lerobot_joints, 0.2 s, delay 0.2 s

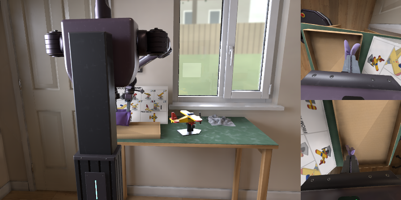R joints 89 7 -118 70 -56 10 64, 531 -2 136, 1 12 -99, -100 -5 -1, 3. L joints 90 21 -119 81 -55 7 64, 527 87 136, 2 -12 -99, 100 5 1, 3. Torso joints 843. Base. Camera -865 -271 514, 97 8 -21, 8 -100 -1
{"right_j1.pos": 88.7, "right_j2.pos": 7.2, "right_j3.pos": -118.3, "right_j4.pos": 70.3, "right_j5.pos": -55.8, "right_j6.pos": 10.0, "right_j7.pos": 63.7, "right_grip.pos": 3, "left_j1.pos": 90.2, "left_j2.pos": 21.3, "left_j3.pos": -119.0, "left_j4.pos": 80.6, "left_j5.pos": -54.7, "left_j6.pos": 6.7, "left_j7.pos": 63.9, "left_grip.pos": 2, "t1.pos": 843.2, "forward.pos": 0.0, "left.pos": 0.0, "turn_left.pos": 0.0}

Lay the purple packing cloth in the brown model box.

{"right_j1.pos": 82.3, "right_j2.pos": 12.1, "right_j3.pos": -121.0, "right_j4.pos": 83.2, "right_j5.pos": -46.8, "right_j6.pos": -9.5, "right_j7.pos": 67.6, "right_grip.pos": 4, "left_j1.pos": 83.2, "left_j2.pos": 25.1, "left_j3.pos": -122.1, "left_j4.pos": 91.5, "left_j5.pos": -45.4, "left_j6.pos": -12.8, "left_j7.pos": 66.4, "left_grip.pos": 1, "t1.pos": 843.0, "forward.pos": -0.1, "left.pos": 0.0, "turn_left.pos": 0.0}
